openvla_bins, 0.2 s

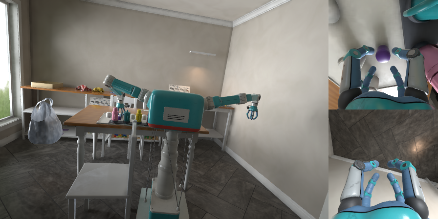R 879 87 1763, -12 98 18, 31 -13 94, 31, tips 0 -22 123, 22 0 123, 0 22 123, -22 0 123. L -462 56 1811, -12 97 19, 59 22 -78, 55, tips 0 34 123, 34 0 123, 0 -34 123, -34 0 123. Base. Camera 509, 12 -98 -19

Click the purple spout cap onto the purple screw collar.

128 128 128 128 128 128 63 128 128 128 128 128 128 128 128 128 128 128 128 126 140 131 128 128 128 111 128 128 128 128 128 128 128 128 128 128 128 128 128 128 128
